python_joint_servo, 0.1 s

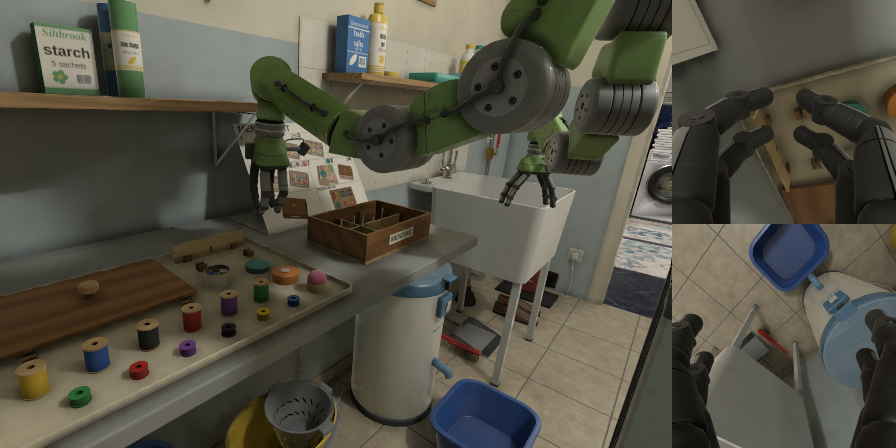R joints 61 0 42 67 125 141 17, 292 -584 61, 0 0 -100, 68 73 0, 126, tips 18 -74 147, 18 74 147, -18 74 147, -18 -74 147. L joints 0 17 36 58 132 134 112, 611 190 110, 10 -2 -99, -94 33 -10, 17, tips 18 17 146, 18 -17 146, -18 -16 146, -18 17 147. Torso joints 809. Base. Camera -33 688 331, 63 -71 -31, -74 -67 5
right.servo_j([1.073, -0.001, 0.737, 1.173, 2.190, 2.462, 0.298])
right.gripper.move(0.126)
right.move_thumb(0.018, -0.074, 0.147)
right.move_index(0.018, 0.074, 0.147)
right.move_middle(-0.018, 0.074, 0.147)
right.move_ring(-0.018, -0.074, 0.147)
left.servo_j([-0.002, 0.302, 0.630, 1.013, 2.300, 2.336, 1.949])
left.gripper.move(0.017)
left.move_thumb(0.018, 0.017, 0.146)
left.move_index(0.018, -0.017, 0.146)
left.move_middle(-0.018, -0.016, 0.146)
left.move_ring(-0.018, 0.017, 0.147)
torso.move(0.809)
base.move(0.000, 0.000, 0.000)

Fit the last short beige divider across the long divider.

left.servo_j([0.042, 0.398, 0.541, 0.979, 2.336, 2.263, 2.114])
left.gripper.move(0.018)
left.move_thumb(0.018, 0.016, 0.146)
left.move_middle(-0.018, -0.017, 0.146)
